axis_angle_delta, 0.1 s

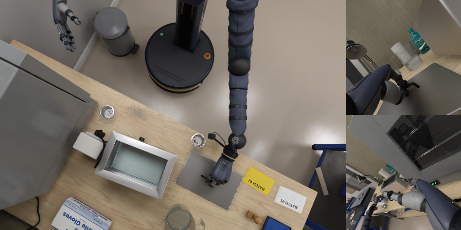R 428 -195 324, 5 96 -27, 97 -12 -23, 76, tips 73 39 113, 24 130 111, 4 130 120, -14 122 116, -31 108 100. L 708 477 26, 62 0 -79, -79 0 -62, 0, tips 15 -36 124, 24 -51 126, 6 -52 124, -10 -41 57, -22 -41 52. Camera 651 264 1112, -12 -6 -99, -45 89 0

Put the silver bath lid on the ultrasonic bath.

right position: 0.0 0.0 0.0; gripper: 3.1; thumb: -1.3 6.2 -3.7; index: 0.3 1.3 -1.4; middle: 0.1 2.2 -1.6; ring: -0.4 2.1 -1.6; little: -0.9 1.4 -1.3
left position: -0.1 0.0 -0.1; rotation: 0.53 0.64 -0.56 0.1; gripper: 0.0; thumb: 0.1 -0.7 -0.2; index: -0.1 0.3 -0.2; middle: 0.0 0.1 0.0; ring: -0.1 -0.1 -0.1; little: 0.0 -0.1 -0.1
